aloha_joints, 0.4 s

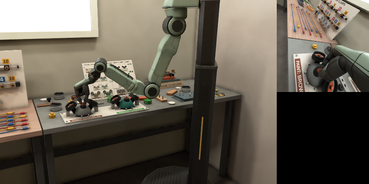R joints -26 14 111 -19 -93 26, 599 196 90, 0 0 -100, 99 -11 0, 0, tips 19 42 148, 22 66 150, 8 54 76, -13 51 67. Torso joints 631. Base. Camera -72 1547 568, 22 -94 -27, -97 -23 0
[-0.452, 0.251, 1.937, -0.331, -1.615, 0.452, 0.00, 0.019, 0.042, 0.148, 0.022, 0.066, 0.150, 0.008, 0.054, 0.076, -0.013, 0.051, 0.067, 0.631, 0.000, 0.000, 0.000]

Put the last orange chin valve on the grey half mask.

[-0.451, 0.250, 1.939, -0.331, -1.619, 0.450, 0.02, 0.019, 0.040, 0.148, 0.022, 0.068, 0.150, 0.008, 0.054, 0.076, -0.013, 0.051, 0.067, 0.630, 0.000, 0.000, 0.000]
